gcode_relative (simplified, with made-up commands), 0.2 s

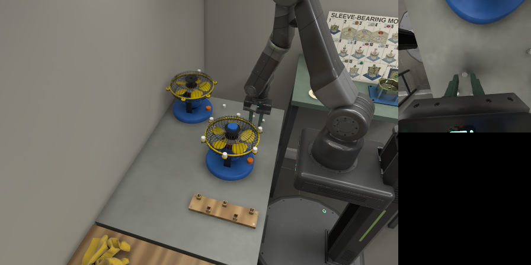R 357 -153 46, 0 0 -100, 100 0 0, 28. Base. Camera 287 779 862, 24 -68 -69, -95 -31 -2

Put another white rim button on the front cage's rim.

G91 G1 X1.0 Y-0.6 Z-19.7
